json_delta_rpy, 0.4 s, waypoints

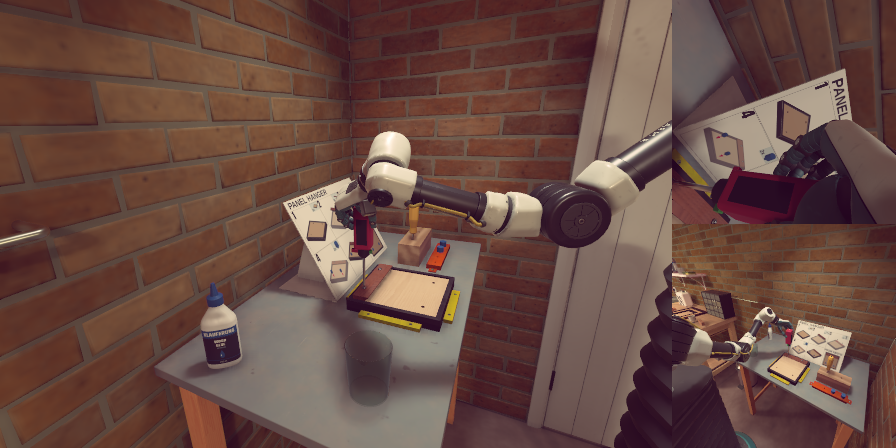R 614 -349 215, -21 -54 -81, 94 -33 -3, 36, tips 10 17 125, 21 67 124, 5 69 124, -12 70 121, -27 70 109. Base. Camera 578 384 448, 12 -95 -30, -99 -12 -4

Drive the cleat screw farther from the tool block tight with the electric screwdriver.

{"arm": {"position": {"x": -2.4, "y": 0.0, "z": 0.9}, "rotation": {"roll": 0.6, "pitch": 0.7, "yaw": -0.3}, "grip": 0.21, "thumb": {"thumb_x": 12.5, "thumb_y": 48.1, "thumb_z": -19.0}, "index": {"index_x": -1.0, "index_y": -18.9, "index_z": -6.0}, "middle": {"middle_x": 0.0, "middle_y": -10.4, "middle_z": -3.0}, "ring": {"ring_x": -0.1, "ring_y": -3.8, "ring_z": -1.0}, "little": {"little_x": 0.0, "little_y": -3.0, "little_z": -1.0}}, "base": {"forward": -0.2, "left": -0.1, "turn_left": 0.0}}
